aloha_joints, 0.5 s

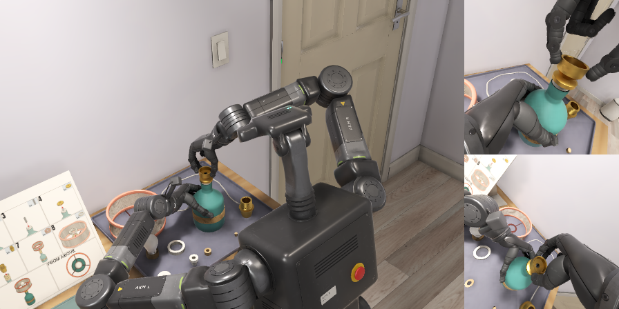R joints 141 29 -103 113 87 -69 72, 492 -27 964, 0 1 -100, 97 26 1, 36, tips 15 18 125, 24 68 126, 6 70 125, -10 41 65, -22 39 60. L joints 79 40 -71 104 98 -38 39, 495 -31 836, -41 -71 -57, -86 50 -1, 96, tips 15 12 122, 21 -103 125, 4 -96 125, -13 -95 122, -28 -97 106. Torso joints 140. Base. Camera -535 694 1910, 63 -51 -58, -65 -76 -3
[1.384, 0.695, -1.234, 1.820, 1.710, -0.665, 0.672, 1.00, 0.015, 0.012, 0.122, 0.021, -0.103, 0.125, 0.004, -0.096, 0.125, -0.013, -0.095, 0.122, -0.028, -0.097, 0.106, 2.458, 0.501, -1.793, 1.968, 1.517, -1.205, 1.262, 0.38, 0.015, 0.018, 0.125, 0.024, 0.068, 0.126, 0.006, 0.070, 0.125, -0.010, 0.041, 0.065, -0.022, 0.039, 0.060, 0.140, 0.000, 0.000, 0.000]

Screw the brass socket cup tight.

[1.388, 0.693, -1.237, 1.822, 1.703, -0.666, 0.678, 0.85, 0.015, 0.008, 0.123, 0.022, -0.099, 0.126, 0.004, -0.092, 0.125, -0.013, -0.095, 0.122, -0.028, -0.097, 0.106, 2.458, 0.500, -1.794, 1.968, 1.517, -1.206, 1.264, 0.17, 0.018, 0.052, 0.115, 0.022, 0.051, 0.121, 0.005, 0.055, 0.120, -0.010, 0.041, 0.062, -0.021, 0.039, 0.057, 0.140, 0.000, 0.000, 0.000]
